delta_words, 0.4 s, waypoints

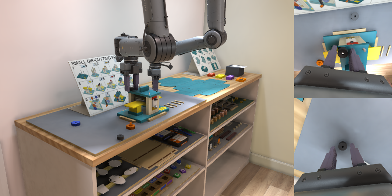R 51 414 1534, 0 100 0, 9 0 -100, 39. L -72 330 1228, 1 100 -1, 83 0 56, 35. Base. Camera 1307, 0 30 96, 100 0 0

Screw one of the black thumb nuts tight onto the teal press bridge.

R left 1 away 1 L left 2 down 1 away 2 ccw 33 tipleft 1 close 1 B500500500
